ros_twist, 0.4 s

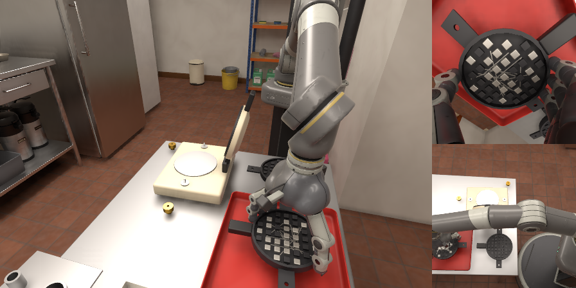R 722 277 68, -1 -1 -100, -36 -93 2, 143, tips 0 -83 177, 30 77 179, 0 83 178, -30 77 179. Base. Camera 1097 368 497, -69 -51 -51, -60 80 0

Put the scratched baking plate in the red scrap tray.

twist: {linear: {x: 0.000, y: -0.001, z: -0.083}, angular: {x: 0.00, y: 0.00, z: 0.00}}
gripper: {position: 0.128}
thumb: {thumb_x: 0.000, thumb_y: 0.000, thumb_z: 0.000}
index: {index_x: 0.000, index_y: 0.000, index_z: 0.000}
middle: {middle_x: 0.000, middle_y: 0.000, middle_z: 0.000}
ring: {ring_x: 0.000, ring_y: 0.000, ring_z: 0.000}
cmd_vel: {linear: {x: 0.000, y: 0.000}, angular: {z: 0.000}}
